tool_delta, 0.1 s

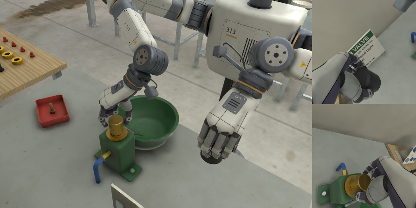R -96 531 524, 0 100 0, -98 0 -22, 29, tips 15 17 124, 14 78 126, 7 44 63, -10 43 56, -22 41 51. L 153 436 377, 0 100 0, 72 0 70, 47, tips 15 -13 124, 21 -75 125, 4 -76 125, -12 -68 122, -28 -70 110. Base. Camera 1508, 3 65 76, 100 -5 0

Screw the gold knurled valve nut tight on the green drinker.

R499500500499501442501t500499500i500500500m500499507r500498505l501499505 L500500499500500500485t501474494i498514497m501511497r500501500l500500500 B500500500
